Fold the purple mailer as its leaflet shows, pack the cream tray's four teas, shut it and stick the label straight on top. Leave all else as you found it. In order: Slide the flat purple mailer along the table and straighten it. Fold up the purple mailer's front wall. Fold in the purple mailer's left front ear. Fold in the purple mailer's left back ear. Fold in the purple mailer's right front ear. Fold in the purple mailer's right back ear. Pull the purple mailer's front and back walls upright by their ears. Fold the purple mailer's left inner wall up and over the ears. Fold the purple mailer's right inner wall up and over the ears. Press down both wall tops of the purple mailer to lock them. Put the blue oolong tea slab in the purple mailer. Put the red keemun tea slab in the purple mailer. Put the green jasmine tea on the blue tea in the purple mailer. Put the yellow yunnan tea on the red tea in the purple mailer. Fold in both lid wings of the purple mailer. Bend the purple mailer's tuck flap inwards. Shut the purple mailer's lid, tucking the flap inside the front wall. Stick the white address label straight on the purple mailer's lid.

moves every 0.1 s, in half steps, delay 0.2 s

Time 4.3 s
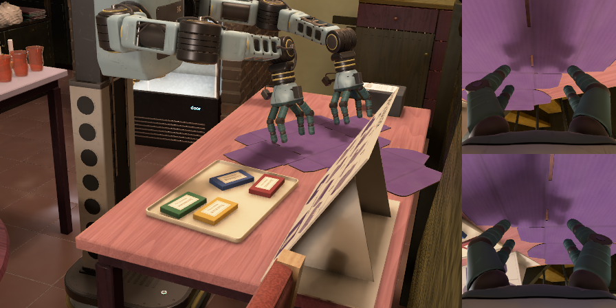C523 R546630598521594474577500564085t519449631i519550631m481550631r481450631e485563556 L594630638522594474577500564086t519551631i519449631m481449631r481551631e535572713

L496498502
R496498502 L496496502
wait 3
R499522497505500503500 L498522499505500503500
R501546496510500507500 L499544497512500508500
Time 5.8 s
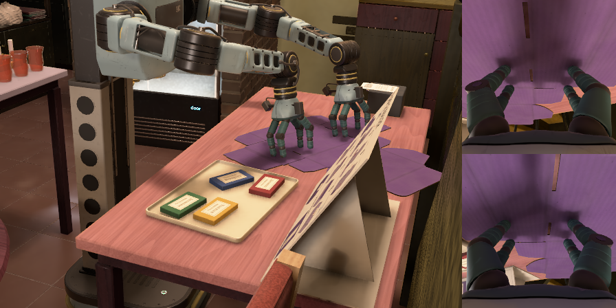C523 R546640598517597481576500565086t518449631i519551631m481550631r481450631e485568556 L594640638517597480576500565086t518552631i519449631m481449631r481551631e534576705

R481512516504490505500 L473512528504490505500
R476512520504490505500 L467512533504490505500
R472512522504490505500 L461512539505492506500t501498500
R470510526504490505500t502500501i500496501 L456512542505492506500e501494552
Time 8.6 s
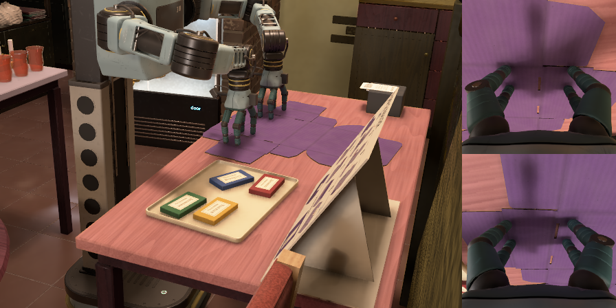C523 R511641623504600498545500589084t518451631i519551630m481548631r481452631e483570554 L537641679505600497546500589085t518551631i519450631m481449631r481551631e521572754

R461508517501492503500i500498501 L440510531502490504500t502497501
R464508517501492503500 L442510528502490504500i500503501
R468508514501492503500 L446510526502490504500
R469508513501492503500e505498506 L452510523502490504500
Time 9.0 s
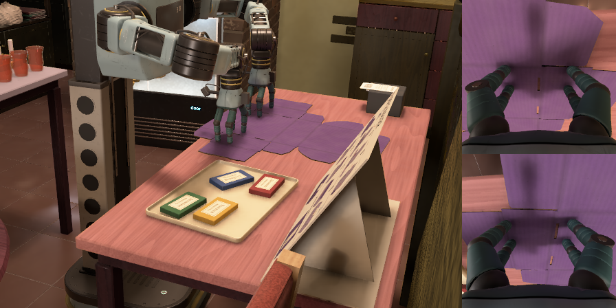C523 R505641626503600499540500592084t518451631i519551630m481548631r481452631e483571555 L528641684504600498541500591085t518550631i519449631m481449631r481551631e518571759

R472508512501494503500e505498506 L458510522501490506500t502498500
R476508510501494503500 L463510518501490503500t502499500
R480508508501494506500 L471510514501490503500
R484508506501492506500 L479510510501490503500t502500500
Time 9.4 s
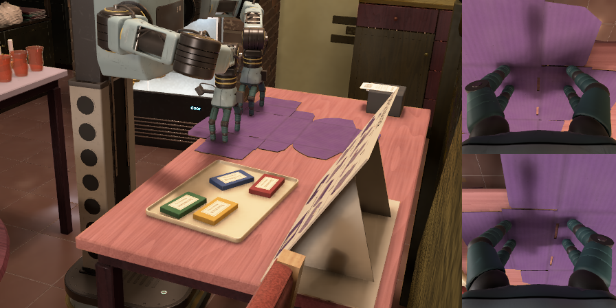C523 R501641628502600500535500594084t518451631i519551631m481548631r481452631e484570555 L521641687502600500536500593085t519549631i519448631m481449631r481551631e515571762

hold
Lt502501500
Rt500499500i500500501m500501500r500499500 Li500505501
hold
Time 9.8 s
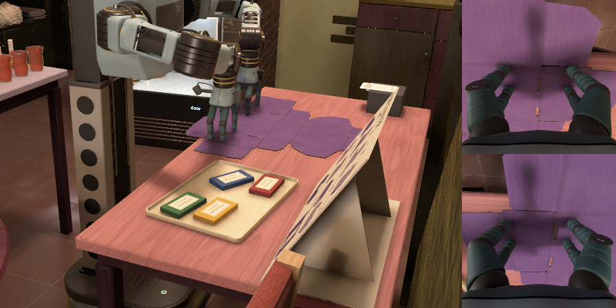C523 R500641629501600500531500595083t518451631i519550631m481548631r481451631e484570556 L519641688501600500533500594085t518549631i519449631m481449631r481551631e514571763

hold
Lt502502501
R497508498 B499501500
R498508496 L497510501 B498502499
R502508494 L498510499t503502500 B497503499
R503508492 L499510497 B496503499
R504508491 L502510494499494502500t501500500i500505501m500504501r500496501 B494504498
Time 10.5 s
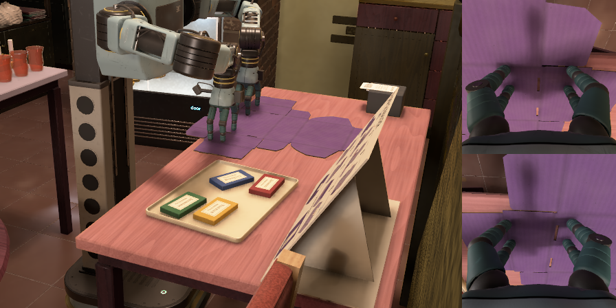C523 R499641629500600501531499595083t518451631i519550631m481549631r481451631e484570556 L519641688500600500533500594085t518550632i519449631m481449631r481551631e514571763

R506508487498498499500 L503510492t501496500i500510501m500510501r500490501 B493505498
R507508486 L504510491t501492500i500515501m500515501r500485501 B493506498
R511508484 L505510489i500514500r500487500 B492507497
R513508482499498502500 L507510486500494500500t501495500i500509500m500509500r500491500 B491507497
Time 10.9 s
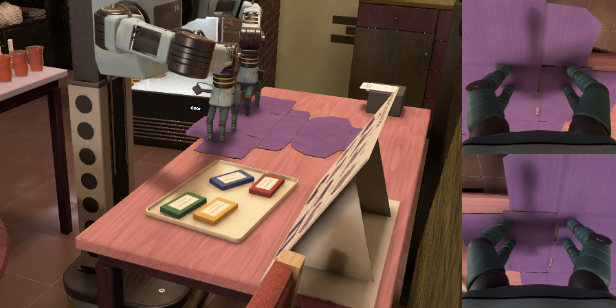C523 R499641629500600501531499595084t518450631i519550632m481549631r481451631e480570557 L519641688500600500533500595084t518550632i519450631m481450631r481550632e514572763

R515508479 L509510484t501498500i500503500m500503500r500496500 B490508497
R516508477 L511510481t501500500i500499500m500499500r500500501 B490508496
R517508475 L512510479t502501500i500498500m500498500r500502500 B489509496
R518508474498498499500 L513510477502496501500t502502500i500497500m500497500r500504500 B488509496
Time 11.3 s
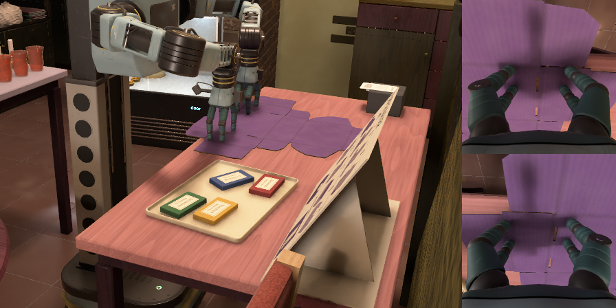C523 R499641629500600501531499595084t518450631i519550632m481549631r481450631e475570558 L519641688501600500532500595074t517547631i519456631m481456632r481543631e515572764

R521508473 L514510476i500496500 B487510496
R521508473497498501500 L514510476502494501500t501503500m500496500r500505500 B487510495
R522508472499498502500 L514510476i500495500 B487511495
R521508470 L515510474m500495500 B487511496
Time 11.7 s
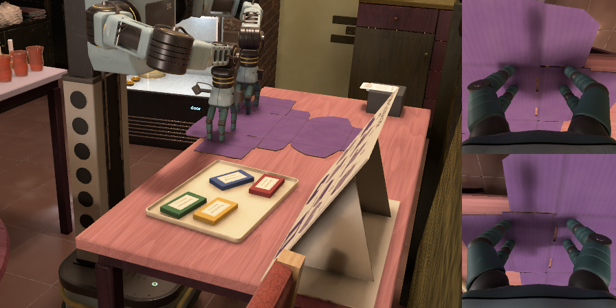C523 R499641629500600501531499595084t518450631i519550632m481549631r481450631e468569561 L519641688501600500532500595075t517546631i519456631m481456632r481544632e515572764

R522508469497496501500 L515510474502496501500 B487511496
R523508470 L515510474r500502500 B487511496
R523508470 L515510474500496500500 B487511495
R525508471500498500500 L515510474500496500500t502504500 B487510495
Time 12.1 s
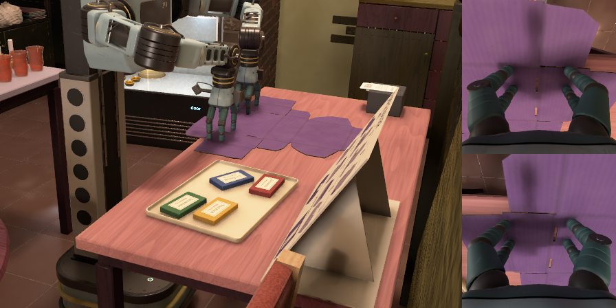C523 R499641629500600501532499595084t518450631i519550632m481549631r481450631e461569565 L519641689500600500532500595077t517546632i519453631m481455631r481548632e516573764

R524508473 L515510474i500499500 B487510496
R522508472498498499500 L515510474502496501500 B487510496
R522508472 L516510477 B487510496
R521508473497498501500 L515510479501496503500e511500471 B488510496
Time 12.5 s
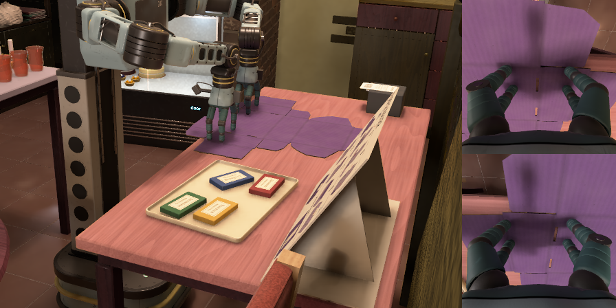C523 R499641629500600501531499595084t518450631i519550632m481549631r481450631e454569569 L519641688501600500532500595079t517547632i519451631m481455631r481549632e515573764

R521508473499498502500 L513510477 B489509496
R519508476e503498502 L512510479500496500500 B490509496
R519508476498498499500e502496501 L511510481500496500500 B490508497
R518508478498498499500 L513510482 B491507497
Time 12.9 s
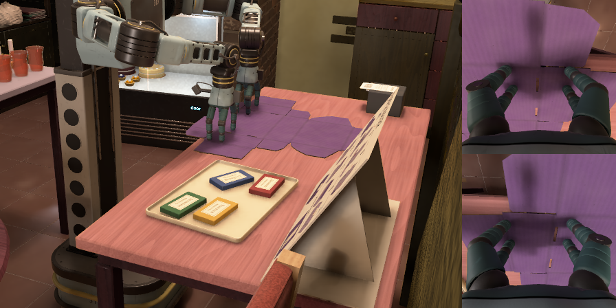C523 R499641629500600501531499595084t518450631i519550632m481549631r481450631e448569574 L519641688500600500532500595080t517547632i519451631m481455631r481549632e515573764

R516508480 L510510485 B492506497
R514508480 L507510486 B493506497
R513508482i500499500 L506510487500496500500 B493506498
R510508485 L505510489 B494505498
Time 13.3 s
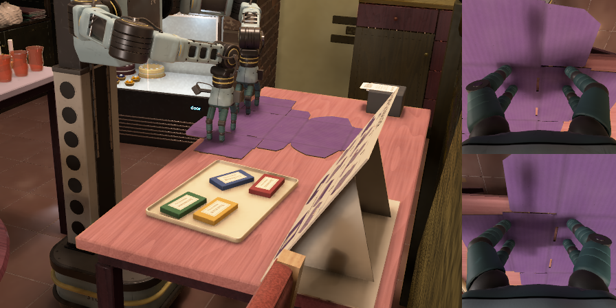C523 R499641629500600501531499595084t518450631i519550632m481550631r481450631e445568578 L519641688501600500532500595080t517547632i519451631m481455631r481549632e514573763

R508508488 L506510492 B496503499
R507508490 L503510495 B497502499
R506508492500500500500 L501510496
B499501499
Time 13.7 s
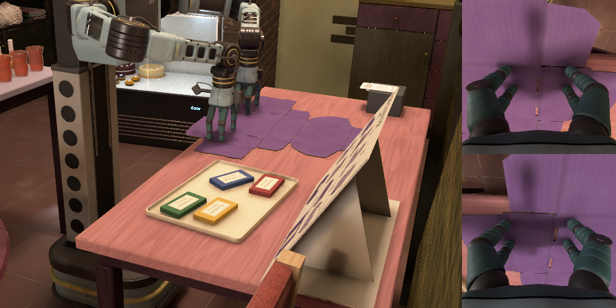C523 R499641629500600500531499595084t518450631i519550631m481549631r481450631e442568581 L519641688501600500532500595080t517547632i519451631m481454632r481549632e513573763

L498510499
hold
hold
R500500500 L500500500500500500500
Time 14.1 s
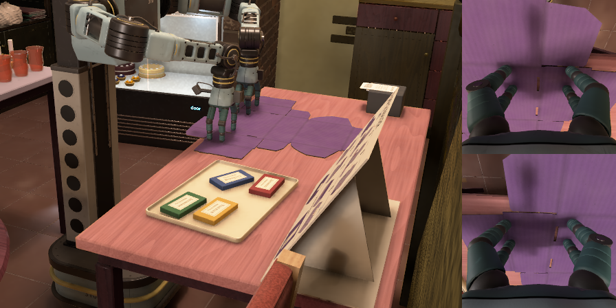C523 R499641629500600500531500595084t519450631i519551631m481550631r481450631e442568581 L519641688501600500532500595081t518548632i519451631m481454632r481549632e513573763

R500490500 L500490500
R500474500 L500474500
R514464500500502500500 L518464498500502500500
R538466502500506500500t500499500i500501500m500501500r500499500 L551468496500506500500t500501500i500498500m500497500r500502500
R567480495500506500500 L581482488500510500500
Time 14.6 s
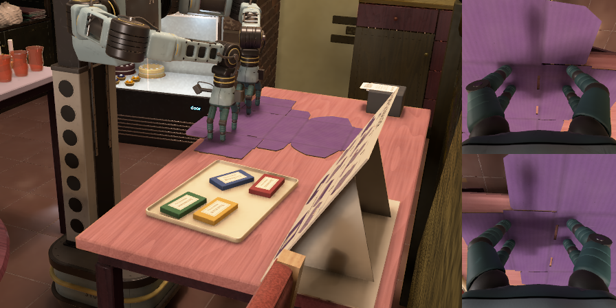C523 R500640629500600500531500595084t518450631i519550631m481550631r481450631e442568581 L519640688500600500532500595083t519550632i519451631m481451632r481549632e513573763

R587494487500506500500 L600494479500510500500
R591504478m500501500 L598504471
R581512474 L587512470
R560518476e535510534 L560518476
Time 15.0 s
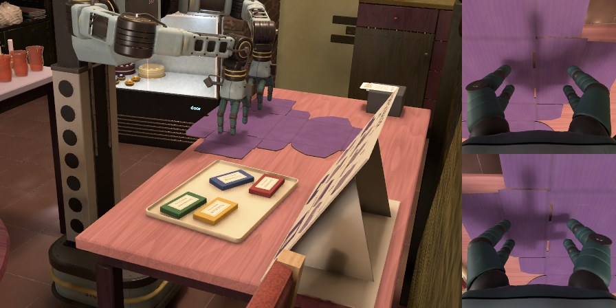C523 R509635628499600501534500594085t518449631i519550632m481550631r481450631e447567585 L531635686500600500536500593085t519550632i519450631m481449632r481551632e514571760

R534524487 L534524487
R513526495 L513524495
R503524499 L503522499
R496516502 L496516502
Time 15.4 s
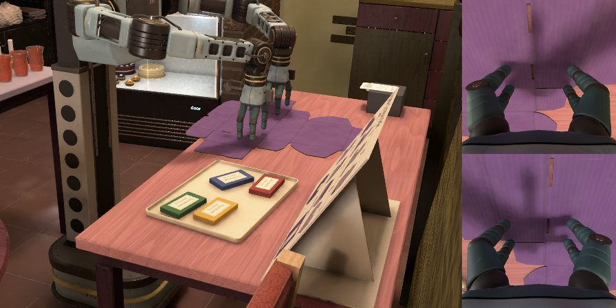C523 R521638624499600501535500594085t518449631i519550631m481551631r481450631e453569591 L543638682500600500537500593085t519550632i519449631m481449632r481551632e515573752

R491508503 L491510503
R481506506 L483506507e501494506
R473506511 L473506511m500500499r500500499e500494514
R465506512500502500500 L466506513500502500500t500500499
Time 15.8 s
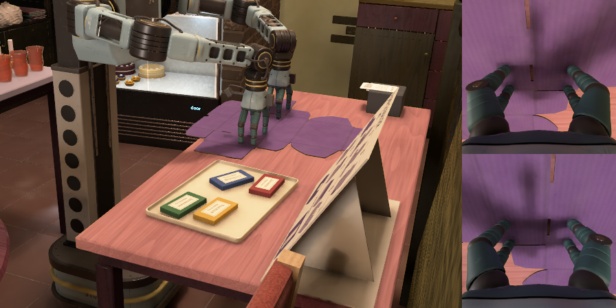C523 R521641624500600500535500594086t518449631i519551631m481551631r481449631e454570591 L543641682501600500537500593086t519551632i519449631m481449632r481551632e515574752

R458506515 L460506516
R455506515 L459504518
R455506515i500499500 L456504518
R455506515t501501500 L459504518i500502500
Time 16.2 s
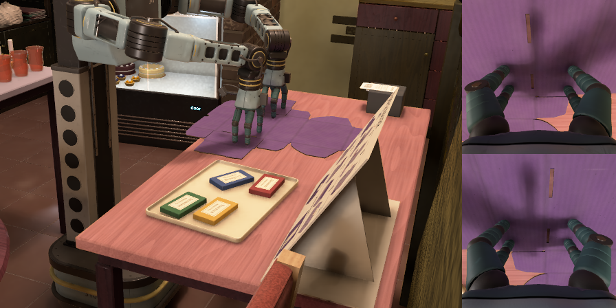C523 R517641626501600500536500593087t518448631i519552631m481551631r481449631e451570589 L539641683501600499538500593088t518551631i519448631m481449631r481551631e514573755

R455506515 L459504518
R455506515e483496486 L459504518
R454506517e483492486 L457504516t500499501r500500501
R454506517t500501501 L457504516
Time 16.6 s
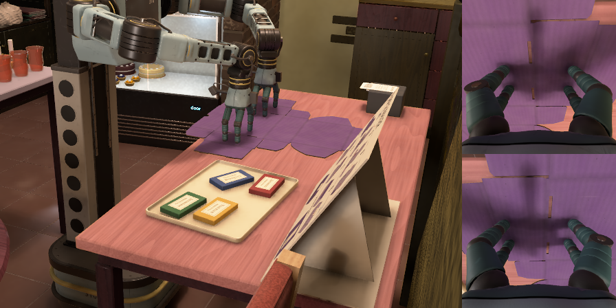C523 R510641628501600500536500593087t519448631i519552631m481551631r481449631e448570586 L532641686501600499538500592088t518551630i519448631m481449631r481551631e514573760

R455504515i500498500r500500501 L460504516i500502500
R462506513t500502501 L465504515i500502501
R470506508500502500500 L472506512r500499500
R478506507 L480506508
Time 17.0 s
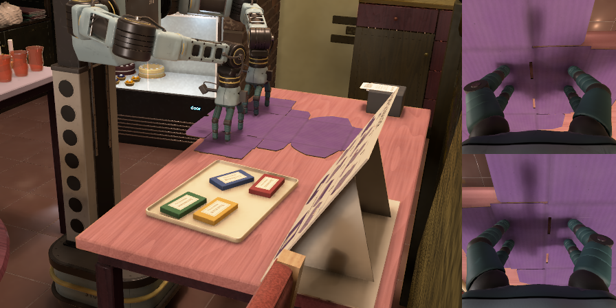C523 R503641631501600500536500593087t518448631i519552631m481551631r481449631e445568583 L526641688501600500538500592087t518552631i519449631m481449631r481552631e513573763

Rt501502500r500501500 Lt501499501
hold
Rt501502500 Lt501498501i500502501
L496506502500502500500
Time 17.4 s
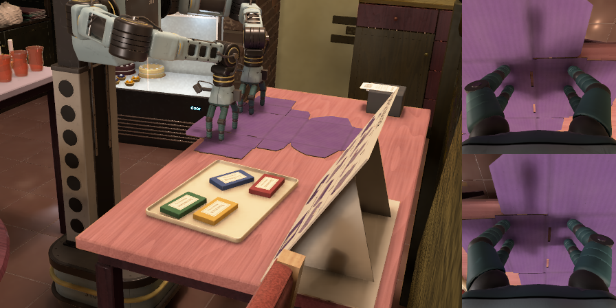C523 R499641632501600500536500593086t518449631i519551631m481551631r481448632e444568582 L522641690501600500538500592087t518552631i519449631m481449631r481551631e513573765

Rr500501499
Lt501498500
R496502502t500507500i500493501m500494500r500505500 L496504502
R497488501t500512500i500487500m500488500r500513500 L496488502t500498500
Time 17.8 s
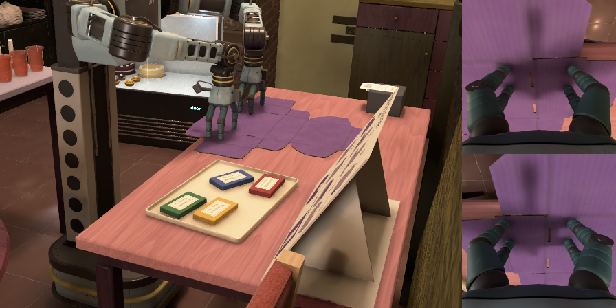C523 R499641632501600500536500593086t519449631i519551631m481551631r481449631e444568582 L522641690501600500539500592087t519552632i519449631m481449631r481551631e513573765

R499472494t500512500m500488500r500513500 L501472503
R514466473t500512500i500488500m500488500r500512500 L525466510499498497500
R529472447499500497500t500512500i500488500m500488500r500512500 L556472522498496496500t500501500i500499500
R553482413498498496500t500512500i500488500m500488500r500512500 L596482533498496496500i500499499e497486515
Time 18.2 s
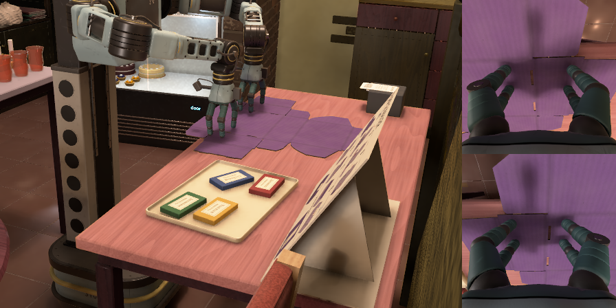C523 R499639632501600500537500593064t519460631i519540631m481541631r481460631e443568582 L523638690501600500539500592084t519550632i519450632m481449631r481551631e513573765

R571488386497498493500t500512500i500488500m500488500r500512500 L626490543498496496500e498490510
R577494375t500505500i500495500m500490500r500505500 L639494545499496494500e501492498
R574500376497500493500t500505500i500495500m500495500r500505500 L637498544499496494500e502498490
R570508385t500501500i500498500r500502500 L628506540499498494500e506504477
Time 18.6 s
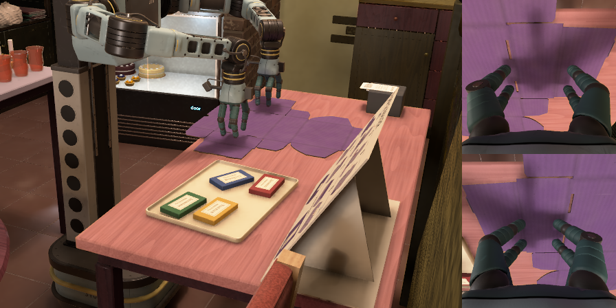C523 R509635617503600500536499593038t519474631i519528631m481529631r481472631e441566581 L539635696502600499537500593085t519551632i519449631m481449631r481551631e512571768

R564516394t500513496i500480494m500482494r500520494 L617514535499498494500e507508469
R549524419498500496500t500501500i500497500m500498500r500502500 L589522525499500494500
R532526447t500508497i500487496m500487496r500513496 L559526517499500494500
R513524475t500494502i500507502m500506502r500493502 L528526509
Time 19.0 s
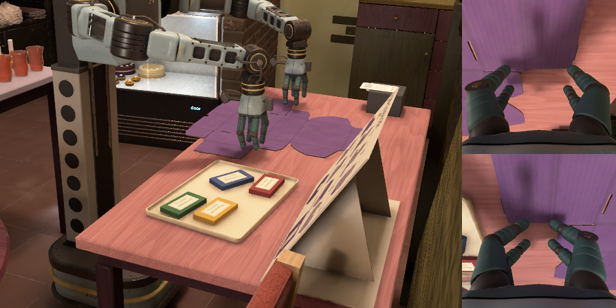C523 R521637597504600499536499593021t519481630i519518629m481519630r481482629e444568583 L561637702504600498535501594085t519551632i519449631m481449631r481551631e513571765

R500522493497500498500 L507522505
R491514503 L491514506
R480506508 L480506508
R469504513 L468506512
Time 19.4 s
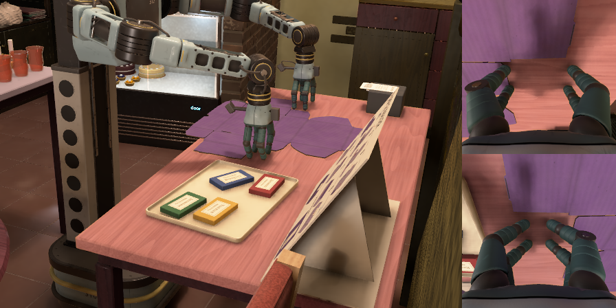C523 R524641592506600498536500593026t519478631i519520630m481520630r481479630e446570585 L567641704506600497536500593086t519551632i519449631m481449631r481551631e513573762

R461504514 L461506514
R451504517m500501500 L454504517i500501501
R445504520e461492475 L447504520
R441504522i500502501 L445504520i500502501
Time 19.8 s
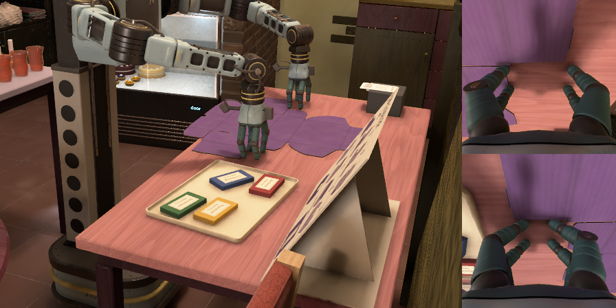C523 R520641594506600498536500593029t519478631i519522631m481522631r481477631e443570582 L562641706507600497535501594087t519551632i519448630m481449631r481551631e512573767

R441504522 L444504522i500503501
R444504522502502501500 L447504520
R449504521 L451504517502504501500i500504501
R460504516t500499500 L461504514
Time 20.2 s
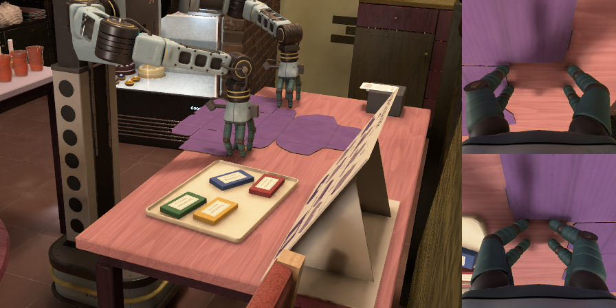C523 R511641597506600497536500593029t519477631i519523631m481523631r481477631e436568578 L554641709507600496535501594088t519551632i519447631m481449631r481551631e510572774

R469504513 L470504511i500504501
Li500504501
Rt500499501
R493504503500500500500 Li500505501
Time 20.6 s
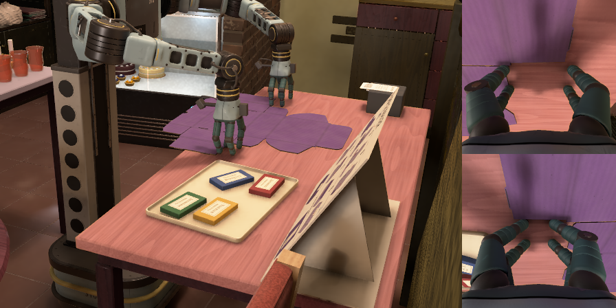C523 R504641600506600498537500593030t519477631i519523631m481523631r481477631e431568575 L548641711506600496536501593087t519551632i519448631m481449631r481551631e508572779

hold
hold
hold
Li500505501
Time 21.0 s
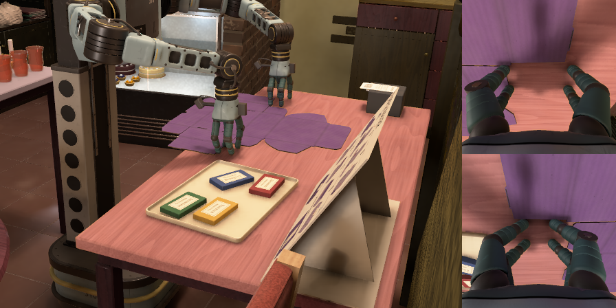C523 R504641600506600498537500593030t518477631i519523631m481523631r481477631e431568575 L548641711506600496536502593087t519551632i519448631m481449631r481551631e507572779

Rt500499500
Li500506501
hold
hold
hold
hold
Li500506501
hold
hold
Li500507502
Rt501500500
Li500507501
hold
hold
hold
hold
Li500507501
hold
Rt499500500
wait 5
Ri500500501
hold
Rt500500501i500500501
Ri500501500
hold
hold
hold
Rt501499500i500499500 Li500508501
hold
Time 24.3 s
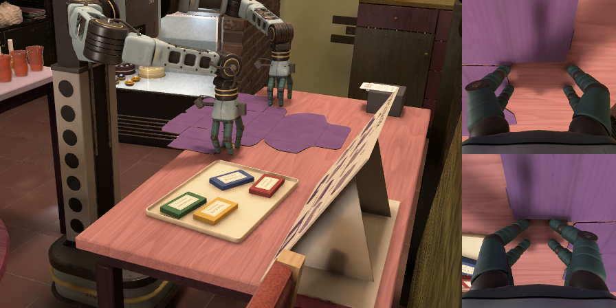C523 R504641600506600498537500593030t518478631i519524631m481523631r481477631e431568575 L548641711506600496536502593086t519551632i519449631m481449631r481551631e508572779

R499496502t501489500i500509500m500509500r500491500 L496496502t500504500i500504501m500497501r500504500
R497474501t500474499i500524499m500521500r500479500 L495478504i500503501
R502458501502488494500t500458496i500541496m500532500r500468500 L486462500i500502501
R510458507508460481500t500467498i500534499m500532500r500468500 L461458490i500497500m500499500e499480504
R527472514514432469500t500483500i500521500 L432468479504510498500t500492499i500508499m500509499r500491499
R547484520517414461500t500497501 L408482468506530495500t500490500i500509499m500511500r500489500
